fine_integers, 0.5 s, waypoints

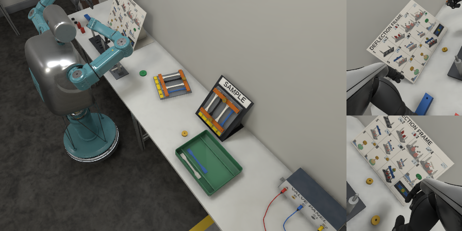R 443 97 129, 0 0 -100, 99 17 0, 21, tips 16 22 107, 17 72 108, 6 43 74. L 428 503 172, 0 0 -100, -94 33 0, 96, tips 15 12 123, 21 -106 124, 4 -106 125. Base. Camera -34 -1287 1281, 32 45 -83, 81 -59 0
44276,9684,12922,20246,23979,30,2101,1640,2163,10672,1659,7189,10784,594,4339,7419,42818,50317,17186,-18113,25644,17,9600,1518,1200,12309,2117,-10566,12424,410,-10620,12530,0,0,0

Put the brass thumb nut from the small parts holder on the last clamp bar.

44100,10312,2758,20255,23975,38,2109,1636,2222,10672,1629,7192,10778,569,4346,7362,42826,50323,17173,-18114,25646,16,9600,1518,1200,12309,2119,-10566,12424,410,-10620,12530,0,-11,0
